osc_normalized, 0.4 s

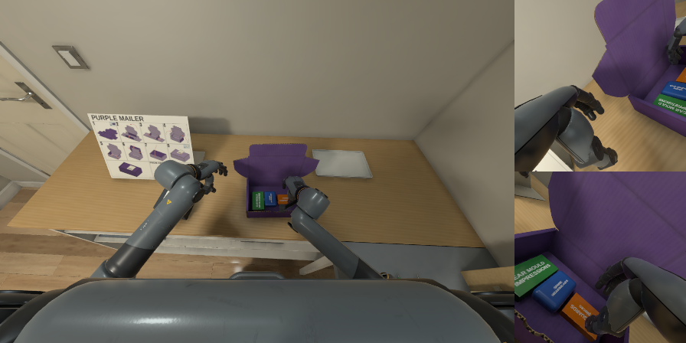R 459 -128 70, 12 3 -99, 98 13 12, 47, tips 17 15 124, 26 78 125, 6 78 125, -15 78 121. L 478 154 137, 3 -12 -99, -93 35 -7, 62, tips 17 -8 124, 27 -86 125, 6 -86 125, -16 -87 121. Base. Head 0 55. Camera 122 1 709, 57 0 -82, 0 -100 0

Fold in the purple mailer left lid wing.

[-0.012, 0.013, -0.034, 0.052, -0.315, 0.318, 0.59, 0.000, 0.052, 0.001, -0.008, -0.054, -0.002, 0.000, -0.052, -0.002, 0.003, -0.045, -0.001, 0.217, -0.218, -0.005, -0.096, 0.004, 0.046, -0.29, 0.000, 0.000, 0.000, 0.000, 0.000, 0.000, 0.000, 0.000, 0.000, 0.000, 0.000, 0.000, 0.000, 0.000, 0.000, 0.000, 0.000]
